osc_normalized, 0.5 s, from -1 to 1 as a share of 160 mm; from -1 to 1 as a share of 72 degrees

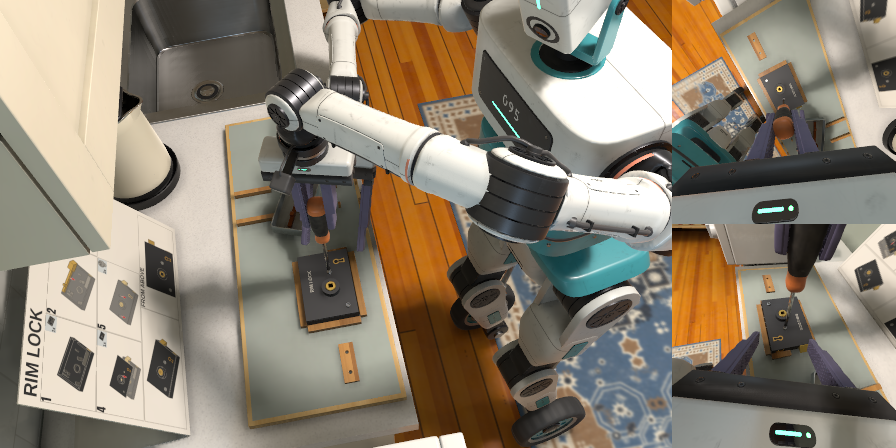R 441 -45 982, 36 60 -71, 86 -51 0, 90. L 465 -5 1118, 0 0 -100, 88 -47 0, 28. Base. Camera 565 574 1932, -12 -56 -82, -94 34 -9

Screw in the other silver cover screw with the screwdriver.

[0.000, 0.000, 0.000, 0.000, 0.000, 0.000, -0.41, -0.002, 0.001, -0.063, -0.002, -0.001, 0.331, 1.00, 0.000, 0.000, 0.000]
